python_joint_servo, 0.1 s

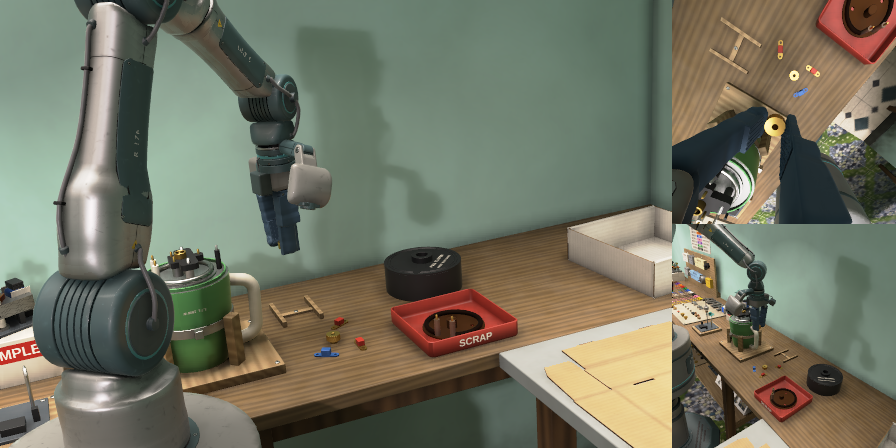R joints 14 17 113 -1 51 -148, 487 -120 199, 0 -1 -100, -72 -69 1, 22. Torso joints 171. Camera -866 -457 681, 93 17 -31, 15 -98 -10
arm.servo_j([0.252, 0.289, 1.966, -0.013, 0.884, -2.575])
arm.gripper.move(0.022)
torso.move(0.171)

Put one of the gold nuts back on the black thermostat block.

arm.servo_j([0.157, 0.173, 2.028, -0.010, 0.949, -2.517])
arm.gripper.move(0.000)
